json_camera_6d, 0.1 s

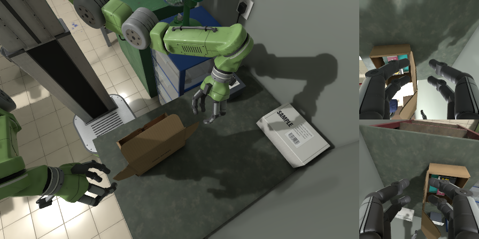R -223 188 529, 39 33 86, -59 -63 51, 34, tips 18 -25 147, 18 25 147, -18 25 147, -18 -25 146. L 90 -18 631, -21 72 66, 58 64 -51, 34, tips 18 25 147, 18 -25 146, -18 -25 146, -18 25 146. Base. Camera 799, 2 -42 -91
{"right": {"position": [-0.223, 0.188, 0.529], "rotation": [-0.708, 0.703, 0.059, -0.585, -0.632, 0.508], "gripper": 0.034, "thumb": [0.018, -0.025, 0.147], "index": [0.018, 0.025, 0.147], "middle": [-0.018, 0.025, 0.147], "ring": [-0.018, -0.025, 0.146]}, "left": {"position": [0.090, -0.018, 0.631], "rotation": [0.785, -0.276, 0.555, 0.582, 0.636, -0.507], "gripper": 0.034, "thumb": [0.018, 0.025, 0.147], "index": [0.018, -0.025, 0.146], "middle": [-0.018, -0.025, 0.146], "ring": [-0.018, 0.025, 0.146]}, "base": [0.000, 0.000, 0.000]}

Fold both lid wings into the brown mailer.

{"right": {"position": [-0.222, 0.190, 0.530], "rotation": [-0.709, 0.702, 0.059, -0.585, -0.634, 0.506], "gripper": 0.034, "thumb": [0.018, -0.025, 0.146], "index": [0.018, 0.025, 0.147], "middle": [-0.018, 0.025, 0.147], "ring": [-0.018, -0.024, 0.146]}, "left": {"position": [0.091, -0.016, 0.631], "rotation": [0.783, -0.279, 0.555, 0.585, 0.634, -0.506], "gripper": 0.034, "thumb": [0.018, 0.025, 0.147], "index": [0.018, -0.025, 0.146], "middle": [-0.018, -0.025, 0.146], "ring": [-0.018, 0.025, 0.147]}, "base": [0.000, 0.000, 0.000]}
